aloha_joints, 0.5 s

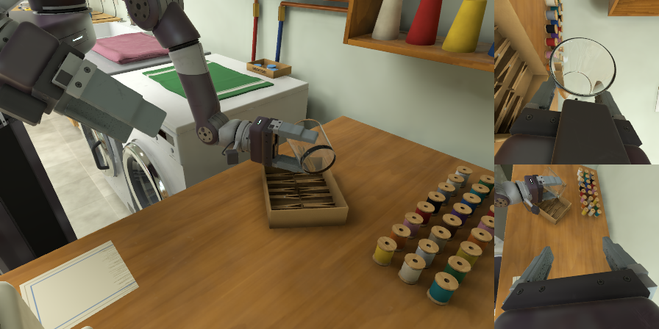R joints 38 -3 54 109 101 41 -10, 420 -289 316, 69 27 -67, 67 -60 43, 94. L joints -23 87 23 53 4 -70 79, 648 -47 140, 94 -33 -5, -1 -18 98, 74. Torso joints 817. Camera 578 -585 468, -9 83 -56, 100 9 -2
[-0.403, 1.521, 0.397, 0.921, 0.066, -1.218, 1.374, 0.79, 0.664, -0.058, 0.951, 1.906, 1.765, 0.710, -0.169, 1.00, 0.817]

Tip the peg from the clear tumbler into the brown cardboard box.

[-0.403, 1.516, 0.413, 0.907, 0.066, -1.221, 2.088, 0.68, 0.664, -0.059, 0.952, 1.906, 1.766, 0.710, -0.169, 1.00, 0.817]
